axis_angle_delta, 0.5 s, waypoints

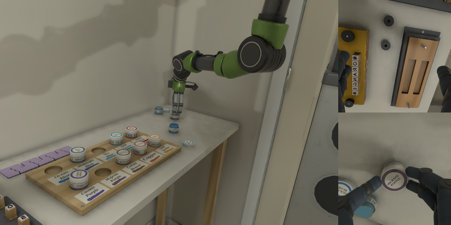R 470 -404 42, 1 3 -100, -64 77 2, 34, tips 0 -27 145, 12 24 146, -12 23 147. L 409 640 118, -7 -8 -99, -100 -5 7, 126, tips 0 75 145, 12 -74 147, -12 -74 147. Base. Camera -63 523 378, 49 -81 -31, -84 -54 8

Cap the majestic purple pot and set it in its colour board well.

right position: 0.0 0.1 -1.4; gripper: 1.6; thumb: 0.0 3.9 -2.1; index: 0.0 -3.3 -1.4; middle: 0.0 -3.3 -1.6
left position: 0.0 0.0 0.0
base: 0.0 0.0 0.0
